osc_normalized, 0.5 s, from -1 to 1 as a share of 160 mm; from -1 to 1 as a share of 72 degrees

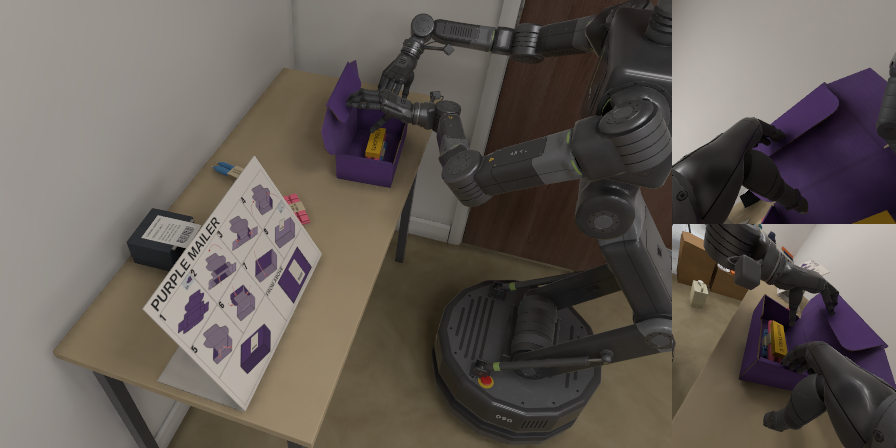R 547 -246 867, 6 17 -98, 23 96 18, 76, tips 15 1 125, 21 93 125, 4 93 125, -13 93 121, -27 94 108. L 595 -66 929, 80 15 -58, -57 -11 -82, 94, tips 15 9 124, 21 -98 127, 4 -102 125, -12 -102 122, -28 -102 104. Base. Camera 226 1121 1769, 24 -66 -71, -93 -36 1

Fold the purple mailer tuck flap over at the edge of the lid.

[0.002, 0.000, -0.001, 0.000, 0.000, 0.000, -0.58, 0.000, 0.000, 0.000, 0.000, 0.000, 0.000, -0.006, -0.002, 0.006, 0.000, 0.000, 0.000, 0.000, 0.000, 0.000, -0.392, 0.088, 0.263, -0.090, 0.158, -0.062, -0.92, 0.000, 0.000, 0.000, -0.001, -0.032, -0.013, 0.000, 0.000, 0.000, 0.000, 0.000, 0.000, 0.000, 0.000, 0.000, 0.000, 0.000, 0.000]
